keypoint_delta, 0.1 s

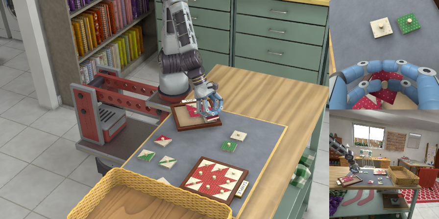R 145 1085 1539, 35 87 -34, -71 1 -71, 0, tips 18 -8 130, 18 4 130, -18 13 131, -18 -12 130. Base. Camera 1154, -3 56 83, 100 6 0

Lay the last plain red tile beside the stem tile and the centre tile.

R468508514488499486485499490t500501499i500497498m500498499r500502499 B500500500
